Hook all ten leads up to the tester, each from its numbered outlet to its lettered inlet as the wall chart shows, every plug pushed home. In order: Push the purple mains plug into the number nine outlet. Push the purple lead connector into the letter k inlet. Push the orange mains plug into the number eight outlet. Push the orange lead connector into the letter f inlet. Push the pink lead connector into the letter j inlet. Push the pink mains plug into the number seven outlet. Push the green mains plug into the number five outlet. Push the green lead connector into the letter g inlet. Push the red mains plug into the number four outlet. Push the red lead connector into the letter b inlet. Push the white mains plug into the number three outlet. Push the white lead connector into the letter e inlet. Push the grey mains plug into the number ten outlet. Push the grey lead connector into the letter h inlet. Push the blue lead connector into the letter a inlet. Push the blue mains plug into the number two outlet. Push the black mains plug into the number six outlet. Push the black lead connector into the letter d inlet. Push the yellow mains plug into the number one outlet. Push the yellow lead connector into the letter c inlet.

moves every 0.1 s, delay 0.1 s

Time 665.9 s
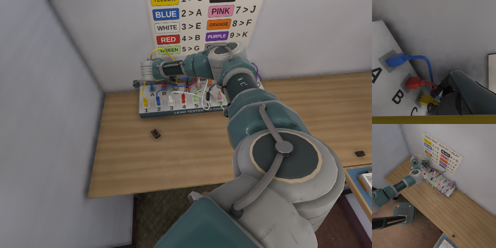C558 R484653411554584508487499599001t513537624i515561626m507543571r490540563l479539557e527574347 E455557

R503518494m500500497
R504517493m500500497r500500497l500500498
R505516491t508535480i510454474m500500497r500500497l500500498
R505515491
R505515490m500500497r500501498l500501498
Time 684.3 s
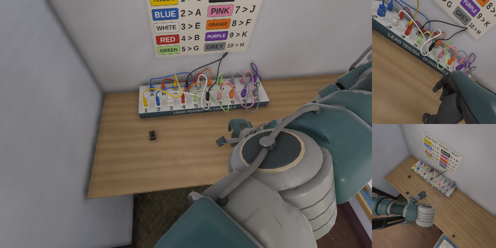C558 R546655338499599510495490599032t515515624i515579625m507543574r490540566l478539559e595543316 E455557

done
